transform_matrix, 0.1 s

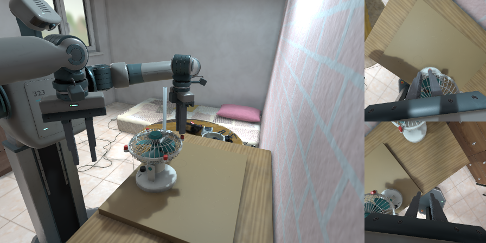R 447 -127 297, 0 0 -100, -57 -82 0, 30. L 497 266 231, 0 0 -100, 83 -56 0, 22. Base. Camera 889 -386 611, -46 78 -41, 85 52 3
right matrix: 0.822 -0.569 -0.002 0.447 -0.569 -0.822 0.001 -0.127 -0.002 0.000 -1.000 0.297; gripper: 0.030
left matrix: 0.563 0.826 0.004 0.497 0.826 -0.563 -0.002 0.266 0.001 0.005 -1.000 0.231; gripper: 0.022
base: 0.000 0.000 0.000

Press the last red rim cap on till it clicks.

right matrix: 0.822 -0.570 -0.004 0.448 -0.570 -0.822 0.002 -0.127 -0.004 0.001 -1.000 0.296
left matrix: 0.563 0.826 0.003 0.498 0.826 -0.563 -0.001 0.266 0.000 0.003 -1.000 0.231
